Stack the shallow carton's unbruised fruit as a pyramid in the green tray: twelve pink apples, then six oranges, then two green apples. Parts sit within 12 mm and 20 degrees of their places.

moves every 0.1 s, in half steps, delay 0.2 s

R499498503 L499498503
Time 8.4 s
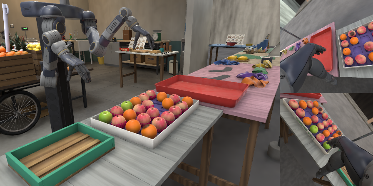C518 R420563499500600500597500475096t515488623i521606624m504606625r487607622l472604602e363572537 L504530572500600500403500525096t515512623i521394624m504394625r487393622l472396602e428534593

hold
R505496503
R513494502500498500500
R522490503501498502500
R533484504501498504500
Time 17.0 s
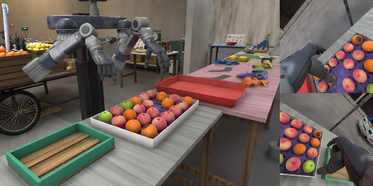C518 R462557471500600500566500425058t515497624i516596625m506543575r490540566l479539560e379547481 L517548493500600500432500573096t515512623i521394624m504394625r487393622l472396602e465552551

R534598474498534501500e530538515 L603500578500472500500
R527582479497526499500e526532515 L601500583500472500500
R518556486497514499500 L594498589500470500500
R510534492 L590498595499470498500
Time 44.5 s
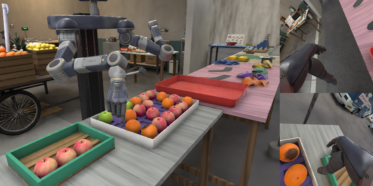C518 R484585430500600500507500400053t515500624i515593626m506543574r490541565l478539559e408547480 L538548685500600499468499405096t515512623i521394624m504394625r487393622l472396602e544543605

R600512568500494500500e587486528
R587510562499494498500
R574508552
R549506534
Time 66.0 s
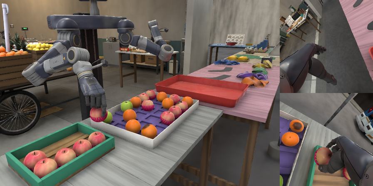C518 R455578430500600500557500418041t515508624i516584626m506545563r490542556l478542551e373552486 L538548685500600499468499405096t515512623i521394624m504394625r487393622l472396602e544543605

R404524420498536501500e489498504
R411538426500534500500e495502504
R431554443500528500500e502510506
R454562462498522501500e506518506
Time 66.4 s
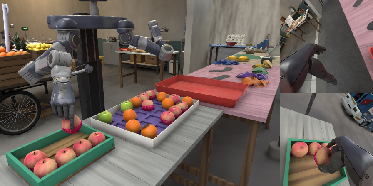C518 R434581412500600500530500404041t515508624i516584626m506545563r490542556l478542551e368551487 L538548685500600499468499405096t515512623i521394624m504394625r487393622l472396602e544543605

R477552482
R492536496
R498514501498500501500
R499502503
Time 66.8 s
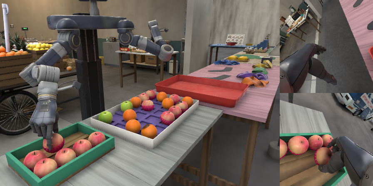C518 R423594402501600500514500401041t515508624i516584626m506545563r490542556l478542551e369554488 L538548684500600500468500405096t515512623i521394624m504394625r487393622l472396602e544543605

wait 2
R501498502
hold
R501498504
R501498504
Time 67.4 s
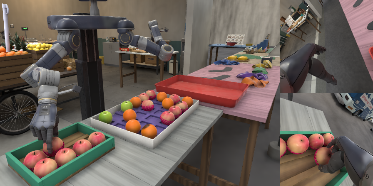C518 R423596402500600500514500401041t515508624i516584626m506545563r490542556l478542551e369555489 L538548685500600499468500405096t515512623i521394624m504394625r487393622l472396602e544543605

hold
hold
R501506502
R501512502
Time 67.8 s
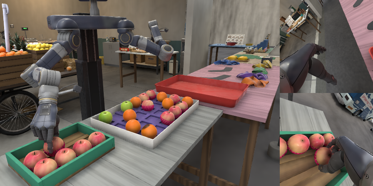C518 R423596402500600500514500401041t515508624i516584626m506545563r490542556l478542551e369555489 L538548685500600499468499405096t515512623i521394624m504394625r487393622l472396602e544543605

R501516502
R499516503t501514499i500485499r500501500
R499510503t500505500i500495500r500501500
R498504501t500499500i500501500r500499500
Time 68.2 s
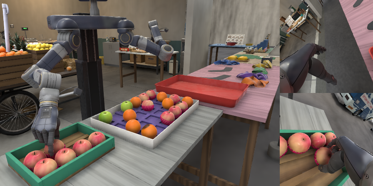C518 R423599402500600500514500401042t515508624i516584626m506545563r490542556l478542551e370556489 L538548685500600499468499405096t515512623i521394624m504394625r487393622l472396602e544543605

Rt500498500i501502500r500499500
Rt500497500i500503500
R501488504t500498500i500502500
R504472505t500496500i500504500m500500501
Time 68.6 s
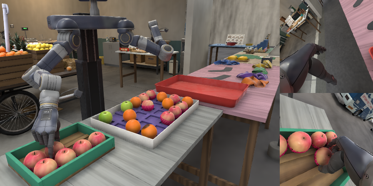C518 R423600402500600500514500401045t515506624i516587626m506545563r490542556l478542551e370557490 L538548685500600499468499405096t515512623i521394624m504394625r487393622l472396602e544543605

R514446510500496500500t500495500i500505500m500499505r500499504l500499501
R530428522500488500500i500505500m500498507l501498505e497472484
R559432540500476500500m500498508r500499507l500498504e501472483
R586448556501464502500m500500506l501498506e511482484
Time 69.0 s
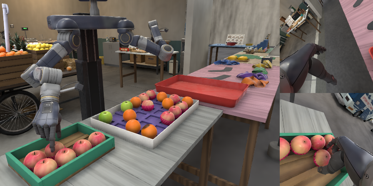C518 R426592404500600500516499401052t515501624i515592626m506544566r490541558l478542551e370555489 L538548685500600500468500405096t515512623i521394624m504394625r487393622l472396602e544543605

R601470564501456502500r500500504l500499504e523494486
R606488567500452500500m500500502l500499504e528500489
R606502568502450499500m500500501r500500502l500500502e532502489
R606506568502446499500m500500501e538500488
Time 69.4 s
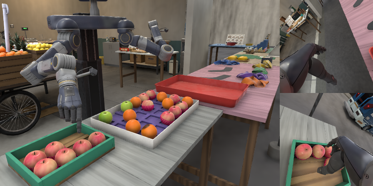C518 R445583416499600499543500410054t515500624i515593626m506544573r490541564l479539558e371551486 L538548685500600499468499405096t515512623i521394624m504394625r487393622l472396602e544543605

R606506568499444498500e544500488
R606508568499444498500r500500501e550498486
R606508568502442499500e558494485
R606508567502442499500e567492487
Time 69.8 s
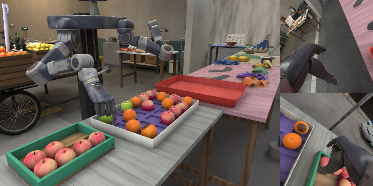C518 R469584431500600499576500435053t515500624i515593626m506544574r490541565l479539559e380551483 L538548685500600499468499405096t515512623i521394624m504394625r487393622l472396602e544543605

R606508568499444498500e574490489
R605508569499446498500
R606506568499446498500
R606508568499448498500
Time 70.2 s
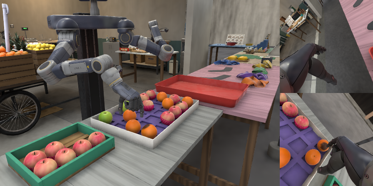C518 R492587446499600500596501473053t515500624i515593626m506544574r490540566l479539559e394549480 L538548685500600499468499405096t515512623i521394624m504394625r487393622l472396602e544543605

R606508568500454500500
R601508566500458500500e607472520
R591506559499466498500e598472525
R575504549499474498500e588478532
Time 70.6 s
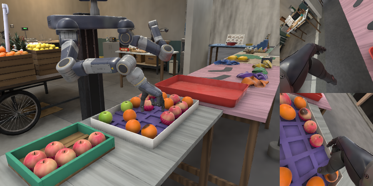C518 R516589461499600500599501510054t515500624i515593626m506544574r490540566l479539559e416546481 L538548685500600499468499405096t515512623i521394624m504394625r487393622l472396602e544543605

R552502536499486498500e561484526
R528502522499496498500
R511500507
hold
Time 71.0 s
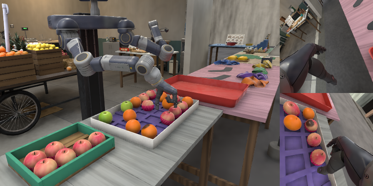C518 R531590471499600500596501526054t515500624i515593626m506544574r490540566l479539559e434541487 L538548685500600499468499405096t515512623i521394624m504394625r487393622l472396602e544543605

hold
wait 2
R496498501
R496500501t500502500i500499500
R498506501501504502500t500508501i500493501m500500499r500500499l500500499
